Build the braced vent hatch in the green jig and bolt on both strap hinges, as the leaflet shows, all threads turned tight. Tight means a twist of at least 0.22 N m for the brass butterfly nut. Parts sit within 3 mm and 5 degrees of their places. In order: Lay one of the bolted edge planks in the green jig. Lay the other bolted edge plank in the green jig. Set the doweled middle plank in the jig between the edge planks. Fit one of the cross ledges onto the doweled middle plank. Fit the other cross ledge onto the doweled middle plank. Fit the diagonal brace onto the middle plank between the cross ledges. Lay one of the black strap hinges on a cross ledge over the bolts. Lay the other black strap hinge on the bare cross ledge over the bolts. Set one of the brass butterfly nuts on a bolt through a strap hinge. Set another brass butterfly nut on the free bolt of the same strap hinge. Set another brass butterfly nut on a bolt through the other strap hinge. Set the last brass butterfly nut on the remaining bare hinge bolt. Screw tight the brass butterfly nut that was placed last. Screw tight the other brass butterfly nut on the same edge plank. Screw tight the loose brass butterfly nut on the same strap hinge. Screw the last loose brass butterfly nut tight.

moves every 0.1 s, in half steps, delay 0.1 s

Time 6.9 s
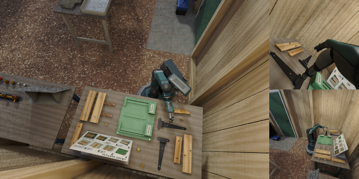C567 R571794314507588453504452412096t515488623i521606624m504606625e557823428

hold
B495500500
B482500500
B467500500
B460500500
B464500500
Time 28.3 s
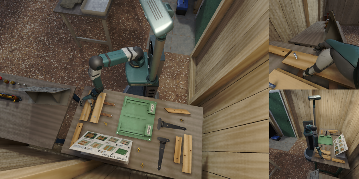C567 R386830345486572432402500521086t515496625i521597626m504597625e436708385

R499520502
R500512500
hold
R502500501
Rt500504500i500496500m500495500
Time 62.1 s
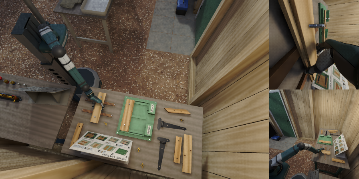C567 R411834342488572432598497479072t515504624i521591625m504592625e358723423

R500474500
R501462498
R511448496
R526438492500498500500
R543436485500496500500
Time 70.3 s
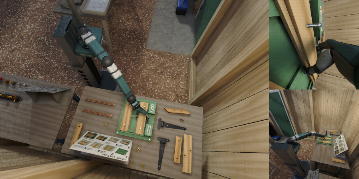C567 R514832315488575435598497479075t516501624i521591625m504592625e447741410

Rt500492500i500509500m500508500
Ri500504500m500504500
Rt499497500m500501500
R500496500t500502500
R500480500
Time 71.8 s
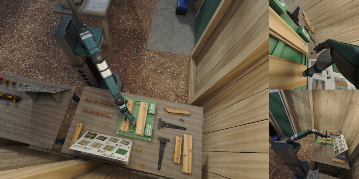C567 R482814302493590457570475434088t515495624i521598625m504599625e431717403

R389482472512544464500
R386482476512544464500
R385482480510544463500
R386482486508544462500
R387482489507544463500
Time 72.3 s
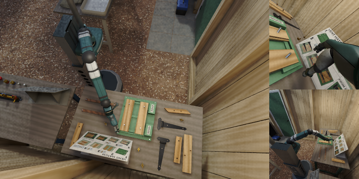C567 R453809295510594468526466409088t515495624i521598625m504599625e417709400

R386482493507544463500
R386482496506544462500
R387482501504544461500
R388484504501544461500
R388484507500542460500
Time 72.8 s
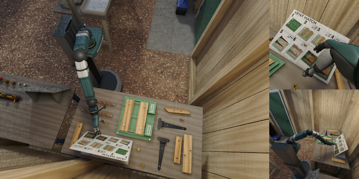C567 R424804294531588465475472407088t515495624i521598625m504599625e403703400

R390486511500542460500
R395484514498540462500
R403486518498536466500
R417488515497532470500
R429492515497528473500
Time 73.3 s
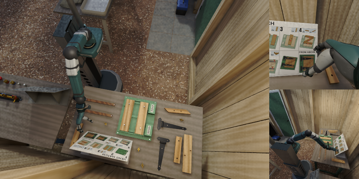C567 R399799296544576451438486423088t515495624i521598625m504599625e393699402

R442492514498522479500
R455494514497518483500
R466494509497514488500
R475498507499510492500
R485498504
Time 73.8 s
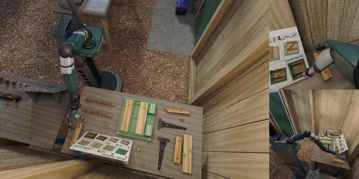C567 R385797298547565441422499437088t515495624i521598625m504599625e387696404

hold
R500500500500500500500
hold
hold
Ri499501500m500494499
Rt500497500i498504500m500472492
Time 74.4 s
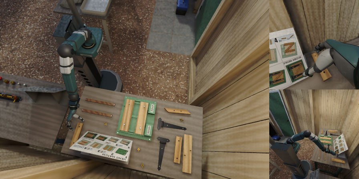C567 R383797299547565440421500439088t515495624i521598625m504598625e387696404

Rt500494499i496506499m501452472
Rt500494499i495505498m502455456
Rt500496499m501475460
Rm500492477
Rm501498493
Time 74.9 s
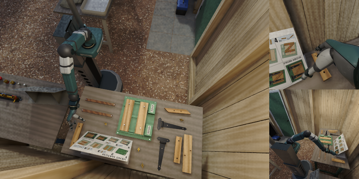C567 R383797299547565440421500439069t515488623i515601625m506544577e387696404

Rm501500497
hold
hold
B502500500
B505500500
B510500499
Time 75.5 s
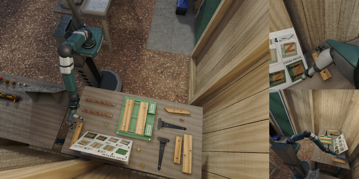C567 R384797298547565440421500439069t515488623i515601625m507544574e388696404

B515500499
B521500499
B526500499
B530500498
B534500498
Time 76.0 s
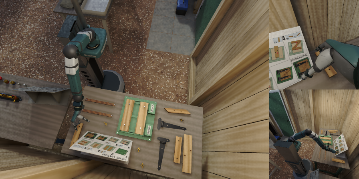C567 R394797297547565440421500439069t515488623i515601625m507544574e396696402

B538500498
B543500498
B547500498
B551500498
B554500498
